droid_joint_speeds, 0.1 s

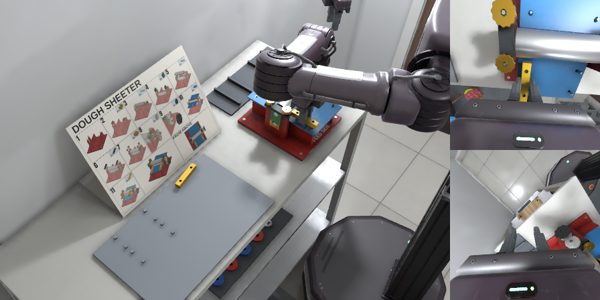R joints 113 63 -123 108 -75 6 92, 445 -323 186, 1 1 -100, -65 76 0, 36. L joints 91 19 -111 109 -70 -5 -11, 371 36 107, 0 0 -100, -18 -98 0, 15. Torso joints 840. Base. Camera 67 1038 1206, 32 -55 -77, -87 -50 0

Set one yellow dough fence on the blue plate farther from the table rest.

[0.00, 0.00, 0.00, 0.00, 0.00, 0.00, 0.00, 0.67, -0.03, -0.01, -0.01, -0.02, 0.02, -0.02, -0.01, 1.00, 0.000, 0.000, 0.000, 0.00]
